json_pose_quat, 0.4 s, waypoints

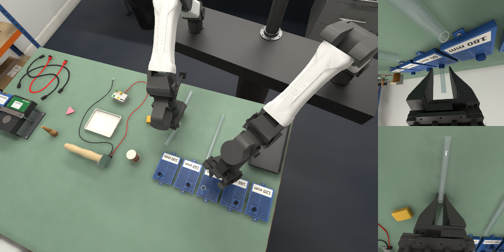R 431 -154 13, -2 0 -100, -14 99 1, 13. L 594 86 38, 70 -29 -66, 40 92 1, 38. Camera 711 137 731, -31 -30 -90, -51 85 -10
{"right": {"position": [0.431, -0.154, 0.013], "rotation": [0.010, 0.069, -0.998, -0.003], "gripper": 0.013}, "left": {"position": [0.594, 0.086, 0.038], "rotation": [0.407, 0.186, 0.891, -0.079], "gripper": 0.038}}

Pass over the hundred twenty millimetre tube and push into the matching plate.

{"right": {"position": [0.437, -0.151, 0.039], "rotation": [0.003, 0.071, -0.997, -0.008], "gripper": 0.003}, "left": {"position": [0.552, 0.066, 0.071], "rotation": [0.463, 0.274, 0.842, -0.042]}}
